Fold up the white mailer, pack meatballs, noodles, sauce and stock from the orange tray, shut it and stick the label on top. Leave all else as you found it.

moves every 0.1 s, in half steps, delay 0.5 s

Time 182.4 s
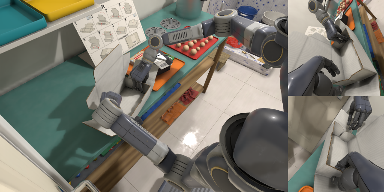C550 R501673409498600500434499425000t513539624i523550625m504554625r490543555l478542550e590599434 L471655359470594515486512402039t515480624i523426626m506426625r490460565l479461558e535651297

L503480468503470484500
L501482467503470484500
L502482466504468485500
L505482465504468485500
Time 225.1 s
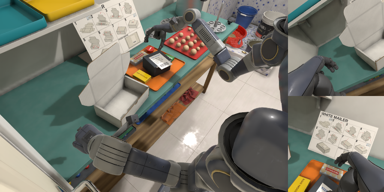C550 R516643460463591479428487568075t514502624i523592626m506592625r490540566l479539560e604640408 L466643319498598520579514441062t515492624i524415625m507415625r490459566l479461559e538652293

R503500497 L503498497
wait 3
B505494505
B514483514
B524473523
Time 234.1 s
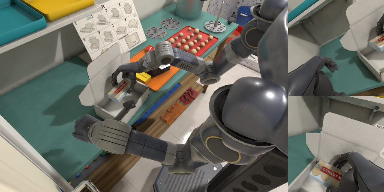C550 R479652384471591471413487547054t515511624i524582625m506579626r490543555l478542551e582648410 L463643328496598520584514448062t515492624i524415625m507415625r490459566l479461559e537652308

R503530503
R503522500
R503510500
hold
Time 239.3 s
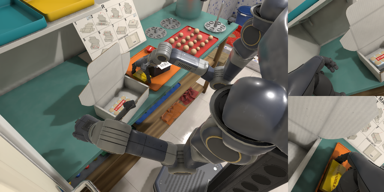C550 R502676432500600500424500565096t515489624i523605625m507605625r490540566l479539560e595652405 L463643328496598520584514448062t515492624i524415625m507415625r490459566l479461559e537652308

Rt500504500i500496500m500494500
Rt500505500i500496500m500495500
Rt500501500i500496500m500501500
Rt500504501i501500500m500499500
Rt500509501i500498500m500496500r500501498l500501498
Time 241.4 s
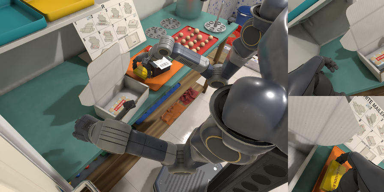C550 R504662429500600500423500564080t515500625i523595626m507595625r490541558l479540552e592650410 L463643328496598520584514448062t515492624i524415625m507415625r490459566l479461559e537652308

R441480415500494500500
R441482418500494500500
R441484418500494500500e422462491
R439492416499494502500
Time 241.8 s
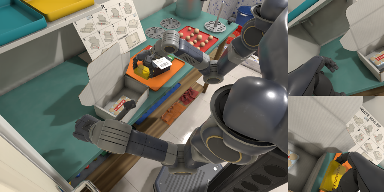C550 R501651412500600500421500561080t515500625i523595626m507595625r490542556l478542551e581646414 L463643328496598520584514448062t515492624i524415625m507415625r490459566l479461559e537652308

R441504420499494502500
R448526431499494502500
R459548446
R478564467499496502500
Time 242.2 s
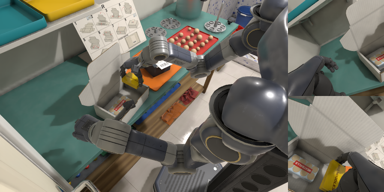C550 R488647393501600500418500557080t516500625i523595626m507595625r490542556l478542551e562638413 L463643328496598520584514448062t515492624i524415625m507415625r490459566l479461559e537652308

R493568486
R501558498
R503544503502500501500e515510504
R503530503
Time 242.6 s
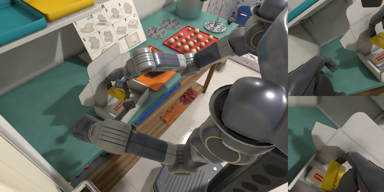C550 R476651376501600500416501554080t516500625i523595626m507595625r490542556l478542551e553634406 L463643328496598520584514448062t515492624i524415625m507415625r490459566l479461559e537652308

R503520503
R503510500
R503502500
hold
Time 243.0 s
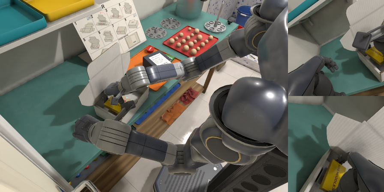C550 R473665373500600500415501553080t516500625i523595626m507595625r490542556l478542551e556638405 L463643328496598520584514448062t515492624i524415625m507415625r490459566l479461559e537652308

hold
Rt500506500i500497500m500497500
Rt501500500i500499500m500499500
Rt500499500i500502500m500502500
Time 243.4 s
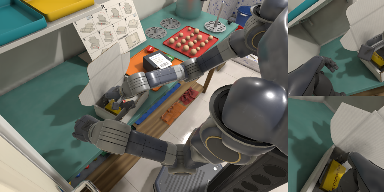C550 R473669373500600500415500553080t516500625i523595626m507595625r490542556l478542551e558638405 L463643328496598520584514448062t515492624i524415625m507415625r490459566l479461559e537652308

Rt500498500i500503500m500503500
Rt500497501i500501501m500504500
Rt500495500i500503500m500504500r500499502l500499501
R502500501t499496500i500503500r500497503l501497503
Rr500499506l500499504
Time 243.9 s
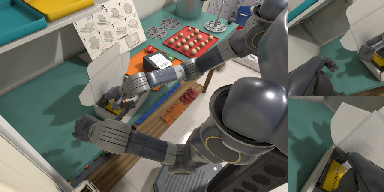C550 R473669373500600500415500553083t516498624i523596626m507596625r490542556l478542551e558638405 L463643328496598520584514448062t515492624i524415625m507415625r490459566l479461559e537652308

R505478504r500500504l500499503
R508440506500498500500r500500503l501499505
R519424518503490503500t500507500i500493500m500492500r500500505l501499505
R536440535509476502500t500511500i500489500m500488500r500500504
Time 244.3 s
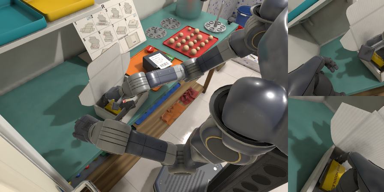C550 R473669373500600500415500553092t516493625i523600626m507601625r490541558l478541552e558638405 L463643328496598520584514448062t515492624i524415625m507415625r490459566l479461559e537652308

R552462550512466502500t500510500i500491499m500488500
R560480560513464503500t500503499i500498499m500495500e571526543
R562490564513466503500t500503500i500497500m500498500e582528536
R562494564513466503500t500504500i500498500m500498500
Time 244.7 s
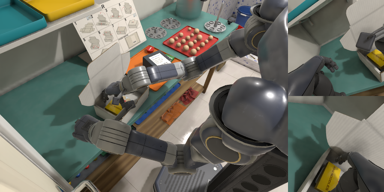C550 R475658375499600501413499550089t515495625i523598626m507599625r490540564l479539558e557637407 L463643328496598520584514448062t515492624i524415625m507415625r490459566l479461559e537652308

R562496564512464502500t500502500m500499500
R562498566512464502500t500504500i500499500m500498500
R562498566513466503500t499500500m499500500
R563498565513466503500t500499500e581518474
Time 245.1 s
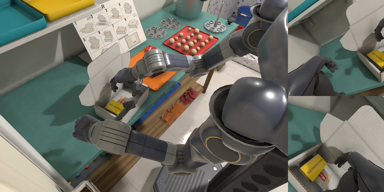C550 R487653389495599510403493525071t515504624i523590625m507589625r490540566l479539560e571642415 L463643328496598520584514448062t515492624i524415625m507415625r490459566l479461559e537652308

R563498565514464501500m500501500
R562496566514464501500t500499500
R559498570513464503500
R556498574513466503500
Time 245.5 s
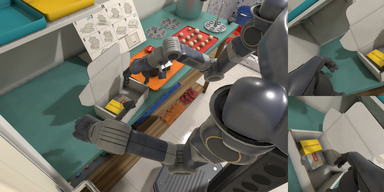C550 R500652403489598517401489497065t515507625i523588625m506587625r490540566l479539560e592649413 L463643328496598520584514448062t515492624i524415625m507415625r490459566l479461559e537652308

R550498575514466501500
R545498578514464501500
R536498582513464503500
R527496584513464503500
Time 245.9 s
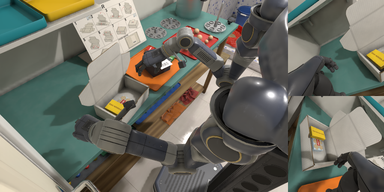C550 R512651419480595522406488469067t515506625i523587625m506588625r490540566l479539560e606652406 L463643328496598520584514448062t515492624i524415625m507415625r490459566l479461559e537652308

R518496585513464503500
R510496586513466503500
R503496585513466503500e502450579
R495496584513464503500
